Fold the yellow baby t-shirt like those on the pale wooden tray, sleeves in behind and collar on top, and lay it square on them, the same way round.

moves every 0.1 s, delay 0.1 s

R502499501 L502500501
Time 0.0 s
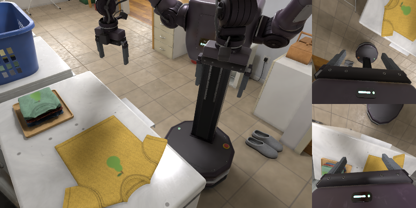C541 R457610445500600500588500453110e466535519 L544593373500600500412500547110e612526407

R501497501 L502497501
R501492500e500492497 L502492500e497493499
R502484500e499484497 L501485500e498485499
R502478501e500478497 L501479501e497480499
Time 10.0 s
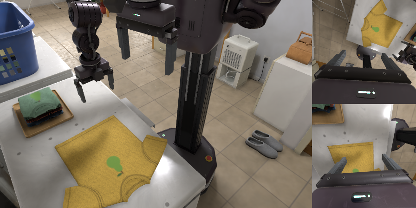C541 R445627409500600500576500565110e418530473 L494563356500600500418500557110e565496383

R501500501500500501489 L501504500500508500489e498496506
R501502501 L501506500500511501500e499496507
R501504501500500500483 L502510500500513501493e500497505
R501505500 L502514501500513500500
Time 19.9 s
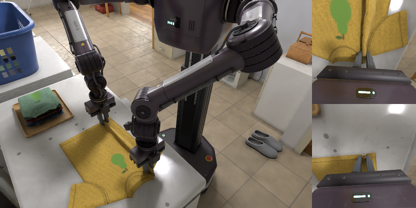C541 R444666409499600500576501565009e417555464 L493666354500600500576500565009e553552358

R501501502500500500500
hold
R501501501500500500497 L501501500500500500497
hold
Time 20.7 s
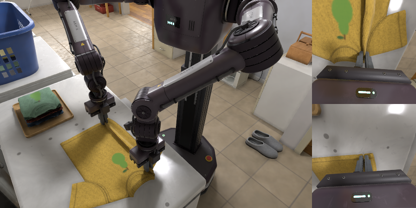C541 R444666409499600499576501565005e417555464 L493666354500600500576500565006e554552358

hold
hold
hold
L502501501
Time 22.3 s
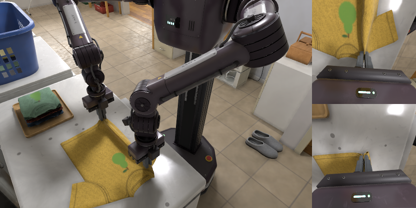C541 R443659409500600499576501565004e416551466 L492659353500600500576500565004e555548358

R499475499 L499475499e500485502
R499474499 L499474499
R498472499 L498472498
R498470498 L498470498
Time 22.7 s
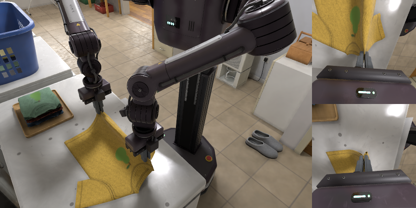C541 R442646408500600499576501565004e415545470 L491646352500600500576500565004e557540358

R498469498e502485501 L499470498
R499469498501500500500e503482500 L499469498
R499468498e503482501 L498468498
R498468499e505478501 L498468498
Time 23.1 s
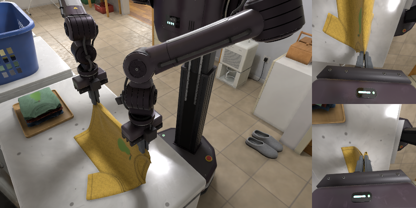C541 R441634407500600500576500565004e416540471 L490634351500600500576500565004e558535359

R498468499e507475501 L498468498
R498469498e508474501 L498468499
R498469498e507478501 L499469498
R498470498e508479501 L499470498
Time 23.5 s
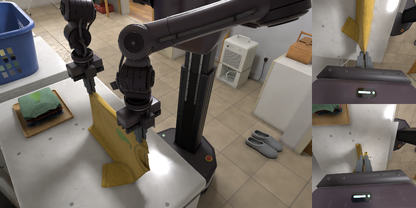C541 R440620406500600500576500565004e418529473 L489620350500600500576500565004e560528361

R499471499e509479501 L498472499
R499472499e508483501 L499473499
R499475499e507487500 L499474499e494484510
R499477498e508486500 L499477499e493482512
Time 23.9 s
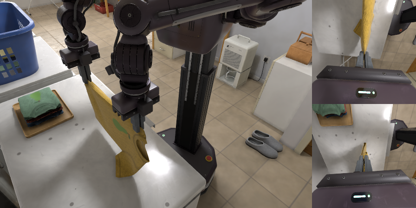C541 R439608405500600500576500565004e421520475 L488608349500600500576500565004e560522364

R499479499e510483500 L499479499e493486510
R499481499e508486500 L500481499
R500484499 L500484499
R500488500 L500488499e494493507
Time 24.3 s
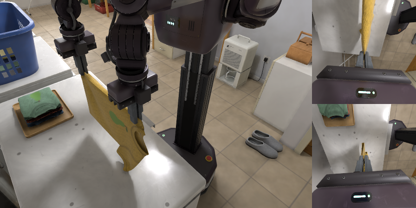C541 R438599404500600500576500565004e425514476 L487599348500600500576500565004e559515368

R500492500 L501492500e494493507
R501494500e505494498 L501494501e495495505
Re504494498 L501497501e495498503
L502499500500500500500
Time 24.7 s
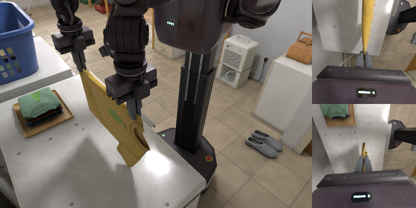C541 R438596404500600500576500565004e427511477 L486596348500600500576500565004e558512370

hold
hold
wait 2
R501499502
hold
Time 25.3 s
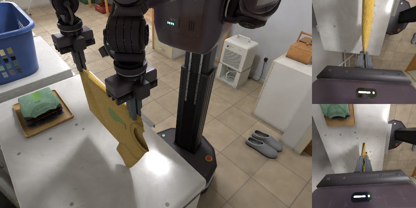C541 R438596404500600500576500565004e427511477 L486596348500600500576500565004e558512370

hold
hold
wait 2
R499501499499500501500 L499501499
R497503497 L497503497499500501500
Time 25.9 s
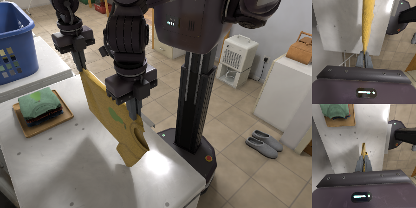C541 R438596404500600500576500565004e427511477 L486596348500600500576500565004e558512370

R495505496499500501500 L495505496
R494506495499500502500 L495506496499500502500
R494506494499500502500 L495507495498500502500
R495506494498500502500 L495506495498500502500
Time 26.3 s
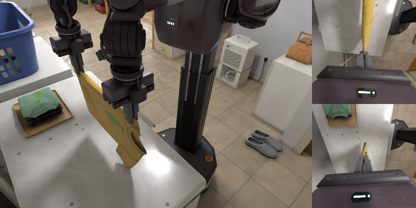C541 R435598402498600499576502565004e426512476 L484598346499600499576502565004e556513370

R494507495 L494507494
R493508495498500502500 L494508494499500502500
R492508494 L493509494498500502500
R493509494498500502500 L493509494498500502500
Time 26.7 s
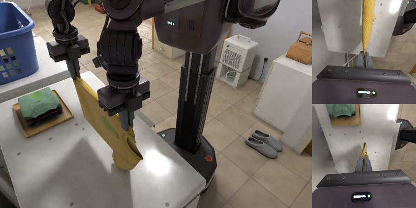C541 R431602399495600496576506565004e425514473 L480602343496600497576505565004e554516369

R493510493498500502500 L493510493498500502500
R493510493498500502500 L493510493498500503500
R492510493498500502500 L492510493498500503500
R492510493498500502500 L492511493498500502500
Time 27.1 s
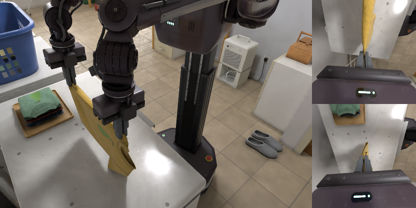C541 R428606396493600494576509565004e425516472 L477606340493600494576509565004e552519368

R492511493498500503500 L492511492498500502500
R492512493 L492512493498500502500
R492511492498500502500e497512490 L492511493498500502500
R492511492498500503500e496513492 L492511492498500503500
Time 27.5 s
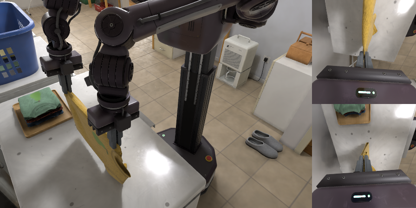C541 R423612392490599492575513565004e424520468 L472613336490599491575513564004e548524367

R491511493498500503500 L492511492498500503500
R492511493498500502500e497512492 L492512493498500503500
R492511493498500502500e495516493 L492512493497500503500e491517498
R491511493497500503500 L492511493e491518498
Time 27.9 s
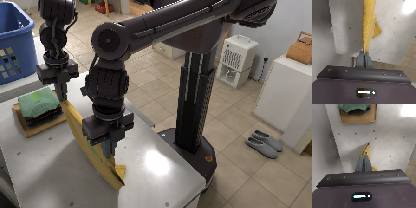C541 R420617389487599489575517564004e422524467 L468617332487599489575517564004e546527367

R491511492497500503500 L492511493498500502500e490515500
R492510492498500503500 L492510492497500503500
R492511493498500503500 L493511493497499503500
R492510493498500503500 L493510493498499503500
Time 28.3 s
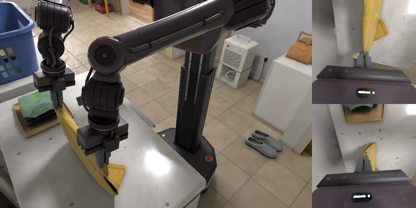C541 R415623384483597486574523564004e421529464 L463623328483597485574522563004e543533366

R492509493498500503500 L493510493498500503500
R493509494497500502500 L493509493498500503500
R494509494497500502500 L494509494498500503500
R494509495498500502500 L495508494498500502500
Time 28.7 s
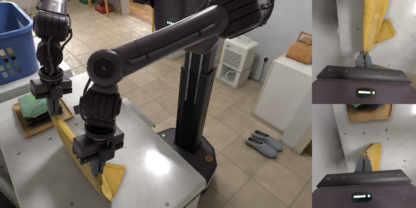C541 R411627381480596483573527563004e421531463 L460628325480597483573526563004e541537366

R495508495498500503500 L495509496498500502500
R495508495e500511493 L496508496498500502500e494516501
R497508497499500502500e499513494 L497508496498500502500
R497507497e499513495 L498508496
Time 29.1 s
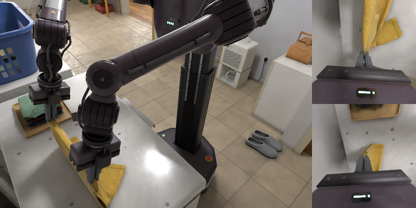C541 R408632379477595480572531562004e421535461 L457632323477595480572530562004e539542366

R497507498499500501500e499512496 L498507498499500501500
R498506498499500501500e499511497 L499506499499500502500
R500502499499500501500
L502500500
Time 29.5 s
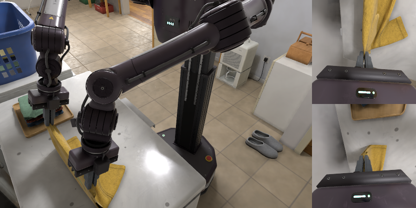C541 R406635377475595479572532562004e420539460 L455635321476595479572532562004e538544366

R502499501 L502499501
R501499501
hold
hold
hold
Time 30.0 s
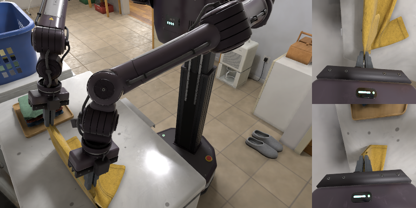C541 R406635377475595479572533562004e420539461 L455635321475595479572533562004e538545366

hold
R503501501499500501500 L503502501499500501500
R503505502499500502500 L503505502
R503507503498500502500 L504507502498500502500
R504507503498500502500 L504507502498500503500
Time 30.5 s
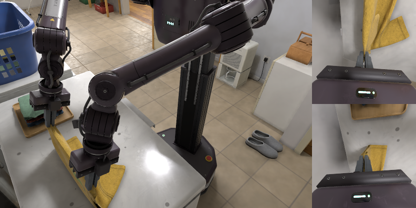C541 R407637378474594478571534561004e419540461 L456637322474594478571534561004e540545365

R505508504498501503500 L505508503498501503500
R506508505498501503500 L506508504497501503500
R507508506497500503500 L507508505497500503500
R508508507497500504500 L508508506497500503500
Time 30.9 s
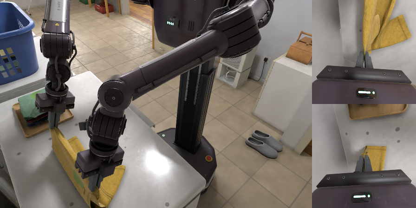C541 R408640379471592476571538560004e419541462 L457641323471592475571538560004e543546363

R509508508497501504500 L509508507497500503500
R509508508497501504500 L509508507497500504500
R510508508497500503500 L509508507497501504500
R511508508497500503500e497512503 L509509508497501504500
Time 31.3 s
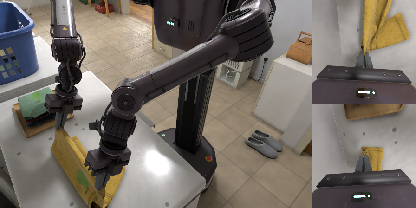C541 R412644382465589472569545557004e418543463 L460644325466590471568544558004e549547360

R510508508497500504500e497514503 L509509508497501504500e514512494
R509509508497501504500 L509509507497500503500e515514495
R509508507497501504500 L509508506498500503500e510510496
R510508508497500503500 L509508507498501503500
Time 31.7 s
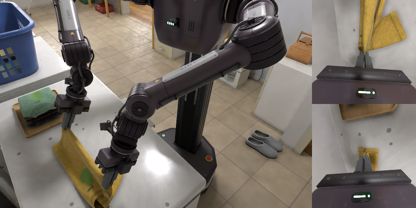C541 R416648385461586468567551555004e416547465 L463649328461586468567550555004e556550357

R509508508497500503500 L509507507497501504500
R508508508498500503500 L509507507497500504500
R508507507498500503500 L507507506498500503500
R508506506498500503500e499511499 L507507506498500503500
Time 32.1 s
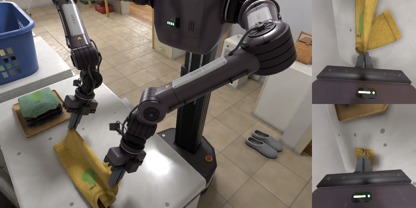C541 R419652388457583465564556553004e416550465 L467652331457583465564556553004e561552356

R507506505498500503500e499514501 L507506506497500503500
R506506506498500503500e500512501 L507505505
R506505506498500503500 L506505505498500502500
R505503504498501502500 L504504504498500502500e505508498
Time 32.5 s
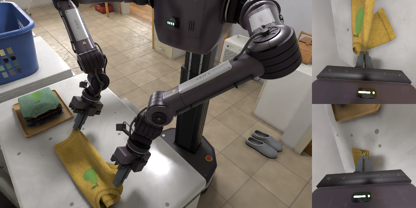C541 R422655391453580463562560551004e416554466 L470655333454580462562559551004e563554355

Le504508498
L502499500500500501500
L501499501
hold
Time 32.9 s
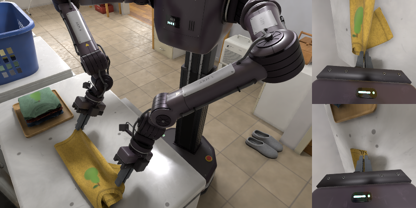C541 R423656392452579462561562550004e416556466 L471657334452579461561561550004e566556355

hold
hold
hold
R500499501
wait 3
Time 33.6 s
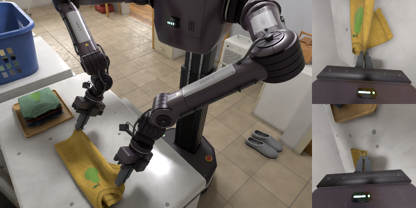C541 R423656392452579462561561550004e416555466 L470657334452579461561561550004e566556355

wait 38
R502499502 L503499502
R503500503499500501500 L504500503
R504500504 L504500503499500501500
R505500504 L505500504
R505501504 L506501504
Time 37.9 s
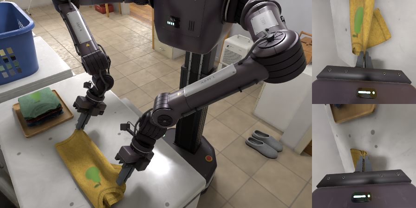C541 R424657392451578461561562549004e416556466 L471657335452579461561562550004e566556355

R506502505499500501500 L506502504
R506502505 L505502504499500501500
R505502505 L505502505e505506499
R505503505500500501500 L505503505e506508499
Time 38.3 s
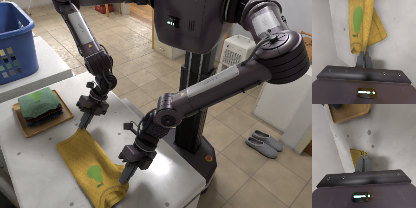C541 R426658394451578460560563549004e416557466 L473658337451578460560563549004e568557354

R505504505 L505503504499500501500e505509500
R505504504499500501500 L506504504e505508500
R505504504 L506505505499500501500
R506504504 L505504504
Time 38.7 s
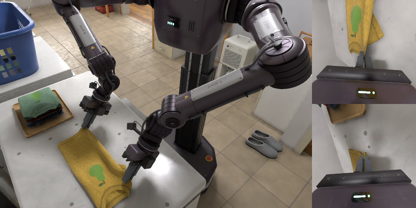C541 R428660396450577460560564548004e416559465 L476660339451577460560564549004e572560354

R506505505 L505505504
R505505504 L505505504
R504504504 L505504504
R504503504 L505503504
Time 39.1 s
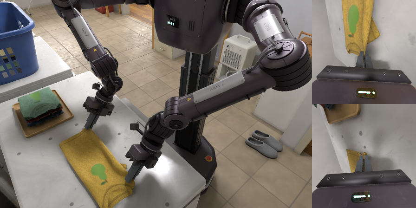C541 R430662397450577460560564548004e417560465 L477662340450577459559564548004e572561354

R505502505 L505502504
R505501505 L505501504
R504500504 L504500504
R504500504 L504500504
